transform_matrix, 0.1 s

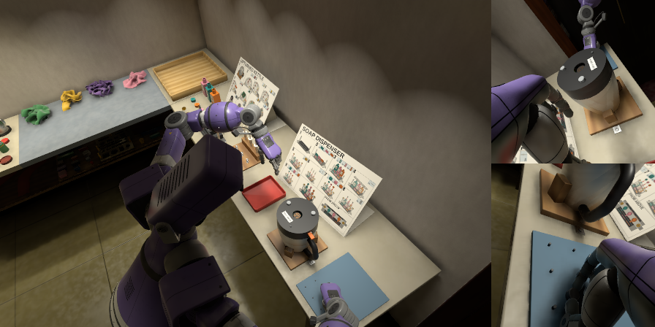R 418 -272 -4, 0 0 -100, 50 86 0, 5, tips 17 32 107, 18 60 108, 6 43 74, -10 41 66. L 483 184 261, 1 0 -100, -18 98 0, 45, tips 15 -6 124, 15 -88 125, 7 -44 74, -10 -40 66. Base. Camera 105 -502 1151, 26 63 -74, 87 -48 -11
right matrix: -0.864 0.504 0.000 0.418 0.504 0.864 0.000 -0.272 0.000 0.000 -1.000 -0.004; gripper: 0.005; thumb: 0.017 0.032 0.107; index: 0.018 0.060 0.108; middle: 0.006 0.043 0.074; ring: -0.010 0.041 0.066
left matrix: -0.984 -0.176 0.006 0.483 -0.176 0.984 -0.001 0.184 -0.005 -0.002 -1.000 0.261; gripper: 0.045; thumb: 0.015 -0.006 0.124; index: 0.015 -0.088 0.125; middle: 0.007 -0.044 0.074; ring: -0.010 -0.040 0.066
base: 0.000 0.000 0.000

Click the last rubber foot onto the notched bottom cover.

right matrix: -0.865 0.502 -0.002 0.418 0.502 0.865 -0.004 -0.272 0.000 -0.004 -1.000 -0.004; gripper: 0.004; thumb: 0.017 0.032 0.105; index: 0.018 0.058 0.107; middle: 0.006 0.044 0.073; ring: -0.010 0.040 0.065
left matrix: -0.984 -0.176 0.006 0.483 -0.176 0.984 -0.001 0.184 -0.006 -0.002 -1.000 0.261; thumb: 0.015 -0.005 0.125; middle: 0.007 -0.043 0.074; ring: -0.010 -0.040 0.065
